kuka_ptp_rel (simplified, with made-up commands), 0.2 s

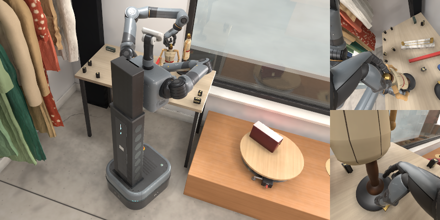R joints 95 17 -101 100 -140 69 -20, 453 156 30, 19 52 -83, 90 -42 -6, 42, tips 19 6 124, 27 84 125, 6 44 74, -13 41 66. L joints 127 68 -111 91 -55 113 -3, 462 188 353, 15 -14 -98, 74 -64 20, 19, tips 17 -26 124, 25 -61 125, 6 -62 124, -13 -42 57. Torso joints 578. Base. Camera -967 -1007 1428, 57 47 -68, 69 -72 8

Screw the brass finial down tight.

R: GRIP(41.5)
L: PTP_REL {A1 1.07, A2 0.31, A3 -0.03, A4 1.39, A5 -2.85, A6 -0.37, A7 -7.44}
L: GRIP(4.5)
